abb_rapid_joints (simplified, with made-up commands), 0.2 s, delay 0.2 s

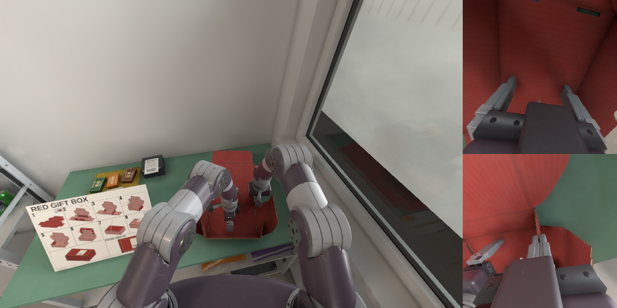R joints -9 53 17 83 -2 21 10, 520 -122 88, 10 0 -99, 1 -100 0, 3. L joints -24 60 24 75 0 21 -65, 451 11 15, 0 0 -100, -100 -1 0, 93. Torso joints 792. Base. Camera 23 0 872, 72 1 -69, 1 -100 0
T_ROB_R: MoveAbsJ [-8.6,52.6,16.7,83.4,-1.9,21.5,9.6], v10, fine, tool0;
T_ROB_R: g_MoveTo 2.8;
T_ROB_L: MoveAbsJ [-24.5,59.5,24.4,74.9,0.1,21.2,-65.0], v10, fine, tool0;
T_ROB_L: g_MoveTo 92.8;
Set_torso [792.2];
Set_base [0.0,0.0,0.0];

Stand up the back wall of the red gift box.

T_ROB_R: MoveAbsJ [-9.4,54.6,18.8,84.7,-1.7,22.2,9.6], v150, fine, tool0;
T_ROB_R: g_MoveTo 4.1;
T_ROB_L: MoveAbsJ [-24.3,61.0,24.1,73.7,0.2,21.4,-64.9], v30, fine, tool0;
T_ROB_L: g_MoveTo 93.6;
Set_torso [791.1];
Set_base [-0.2,0.1,0.0];
